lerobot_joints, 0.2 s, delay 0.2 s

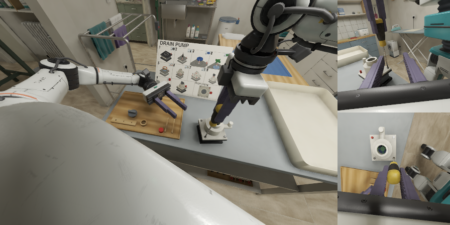R joints 106 10 -90 92 -74 92 -31, 406 18 233, 0 0 -100, -92 -40 0, 29. L joints 67 58 -96 79 -7 81 63, 400 156 164, -26 -96 -5, -96 27 0, 50. Torso joints 375. Base. Head 32 52. Camera 133 40 526, 52 32 -79, 53 -85 0
{"right_j1.pos": 106.5, "right_j2.pos": 10.0, "right_j3.pos": -90.5, "right_j4.pos": 91.9, "right_j5.pos": -73.6, "right_j6.pos": 92.0, "right_j7.pos": -31.5, "right_grip.pos": 22, "left_j1.pos": 67.1, "left_j2.pos": 57.8, "left_j3.pos": -95.9, "left_j4.pos": 78.8, "left_j5.pos": -6.8, "left_j6.pos": 81.3, "left_j7.pos": 63.1, "left_grip.pos": 39, "t1.pos": 374.7, "forward.pos": 0.0, "left.pos": 0.0, "turn_left.pos": 0.0, "pan.pos": 32.0, "tilt.pos": 52.3}

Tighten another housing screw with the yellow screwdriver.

{"right_j1.pos": 110.9, "right_j2.pos": 10.3, "right_j3.pos": -96.0, "right_j4.pos": 92.8, "right_j5.pos": -69.5, "right_j6.pos": 87.0, "right_j7.pos": 22.8, "right_grip.pos": 15, "left_j1.pos": 67.1, "left_j2.pos": 57.7, "left_j3.pos": -95.9, "left_j4.pos": 78.7, "left_j5.pos": -6.8, "left_j6.pos": 81.4, "left_j7.pos": 63.2, "left_grip.pos": 39, "t1.pos": 374.5, "forward.pos": 0.0, "left.pos": 0.0, "turn_left.pos": 0.0, "pan.pos": 31.9, "tilt.pos": 52.3}
